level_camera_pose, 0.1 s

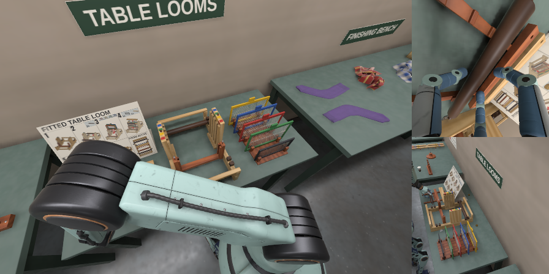R -362 736 178, -21 82 53, -30 -57 76, 56, tips 0 -36 147, 31 18 147, -31 18 147. Base. Head -31 54. Camera 778, 0 81 59, 100 0 0
R409684295479582553470443576056t500500500i500500500m500500500 B500500500 E500500

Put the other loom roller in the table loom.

R409685296479582553470443576056m501500500
